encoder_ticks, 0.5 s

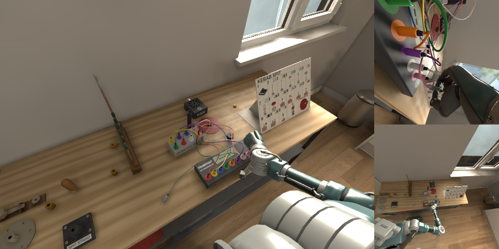R joints -39 53 7 107 -23 -52 31, 340 -558 87, 0 -81 -58, 100 0 0, 2, tips 18 34 106, 19 56 108, 7 45 63, -10 43 55, -22 42 50. Torso joints 781. Base. Camera 118 -45 740, 57 -33 -76, -51 -86 0
1604,2652,2129,3261,1785,1462,2405,2,18,34,106,19,56,108,7,45,63,-10,43,55,-22,42,50,781,0,0,2048

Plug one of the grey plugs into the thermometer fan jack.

1620,2641,2115,3239,1770,1476,2410,0,19,41,102,20,49,104,7,45,63,-10,44,55,-21,41,51,781,0,0,2048
